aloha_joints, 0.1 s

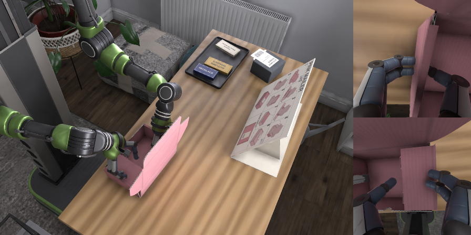R joints -14 -13 108 40 -65 89, 464 -67 899, 41 6 -91, -3 -100 -7, 61, tips 0 -41 140, 12 39 141, -12 34 141. L joints -3 2 84 40 -82 83, 488 130 817, 11 0 -99, -5 -100 0, 4, tips 0 20 130, 12 -2 128, -12 -2 127. Torso joints 732. Base. Camera 850 -451 1900, -28 53 -80, 86 51 3
[-0.051, 0.028, 1.461, 0.705, -1.423, 1.450, 0.04, 0.000, 0.020, 0.130, 0.012, -0.002, 0.128, -0.012, -0.002, 0.127, -0.240, -0.223, 1.882, 0.703, -1.132, 1.562, 0.48, 0.000, -0.041, 0.140, 0.012, 0.039, 0.141, -0.012, 0.034, 0.141, 0.732, 0.000, 0.000, 0.000]

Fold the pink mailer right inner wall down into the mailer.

[-0.051, 0.028, 1.459, 0.707, -1.422, 1.449, 0.00, 0.000, 0.005, 0.122, 0.012, 0.010, 0.118, -0.012, 0.008, 0.122, -0.239, -0.224, 1.878, 0.707, -1.129, 1.558, 0.51, 0.000, -0.041, 0.140, 0.012, 0.039, 0.142, -0.012, 0.042, 0.141, 0.732, 0.000, 0.000, 0.000]
